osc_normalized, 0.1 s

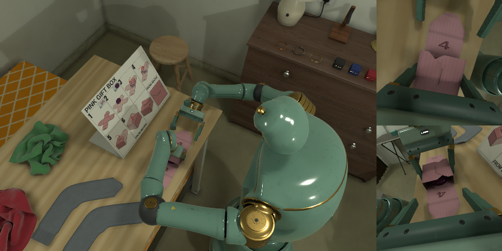R 493 -109 44, -1 83 -56, 100 0 -1, 110. L 494 -4 26, 0 -28 -96, -100 -1 0, 93. Base. Camera 194 560 1226, 21 -51 -84, -90 -44 4

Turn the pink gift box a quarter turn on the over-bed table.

[-0.003, 0.001, -0.006, 0.000, 0.000, 0.000, -1.00, 0.000, 0.028, 0.031, -0.028, -0.003, 0.000, -1.00, 0.000, 0.000, 0.000]
